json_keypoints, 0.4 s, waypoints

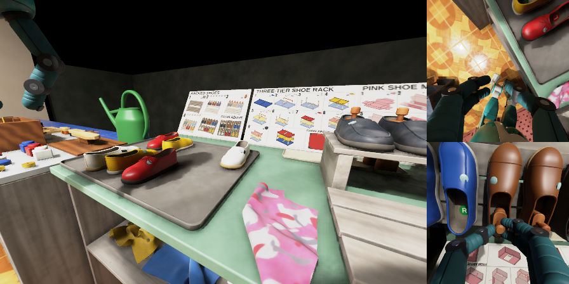R 449 -580 198, 4 0 -100, 37 93 2, 7, tips 0 -12 144, 12 13 145, -12 12 146. L 380 247 207, 1 0 -100, 43 -90 0, 24, tips 0 21 146, 12 -20 146, -12 -20 146. Base. Head 0 15. Camera 190 0 203, 97 0 -26, 0 -100 0
{"right": {"points": [444.1, -580.5, 318.2, 444.5, -592.9, 198.0, 454.5, -567.5, 198.6], "thumb": [0.0, -11.9, 143.8], "index": [11.5, 12.9, 145.5], "middle": [-11.5, 12.1, 145.8]}, "left": {"points": [379.6, 247.1, 327.1, 389.9, 227.3, 207.1, 370.9, 267.4, 207.0], "thumb": [0.0, 21.1, 145.6], "index": [11.5, -20.3, 146.5], "middle": [-11.5, -20.3, 146.2]}, "base": [0.0, 0.0, 0.000], "head": [-0.001, 0.263]}

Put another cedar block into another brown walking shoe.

{"right": {"points": [444.0, -580.5, 309.3, 444.1, -593.9, 189.1, 454.9, -566.5, 189.7], "thumb": [0.0, -13.6, 143.9], "index": [11.5, 14.6, 145.5], "middle": [-11.5, 13.8, 145.9]}, "left": {"points": [379.5, 247.1, 327.1, 389.9, 227.1, 207.2, 370.8, 267.6, 207.1], "thumb": [0.0, 20.7, 145.4], "index": [11.5, -19.8, 146.7], "middle": [-11.5, -20.4, 146.1]}}
